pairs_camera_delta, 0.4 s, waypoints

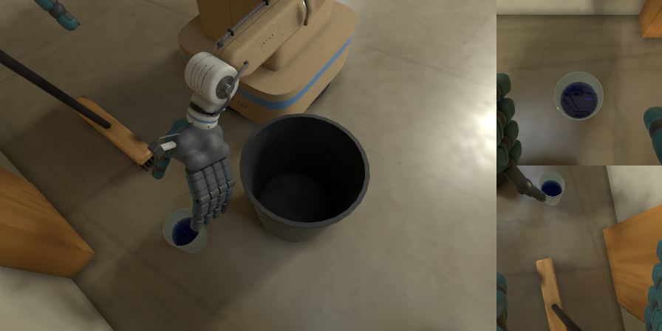R -412 -231 474, 14 78 61, -78 47 -41, 156, tips 0 -96 181, 43 93 184, 14 93 184, -14 93 184, -43 93 184. L -145 57 632, -30 79 53, -78 -52 34, 144, tips 0 87 180, 43 -83 184, 14 -83 184, -14 -83 184, -43 -83 184. Camera 833, -7 -47 -88

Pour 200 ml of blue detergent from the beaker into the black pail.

R: position x=+2 y=+18 z=+32 rotation rx=+0.1 ry=+0.0 rz=+0.0 index index_x=+0 index_y=+0 index_z=+0 middle middle_x=+0 middle_y=+0 middle_z=+0 | L: position x=+2 y=+18 z=+32 rotation rx=-0.1 ry=+0.0 rz=+0.1 grip=+1 thumb thumb_x=+0 thumb_y=-1 thumb_z=-1 index index_x=+0 index_y=+0 index_z=+0 middle middle_x=+0 middle_y=+0 middle_z=+0 ring ring_x=+0 ring_y=+0 ring_z=+0 little little_x=+0 little_y=+0 little_z=+0
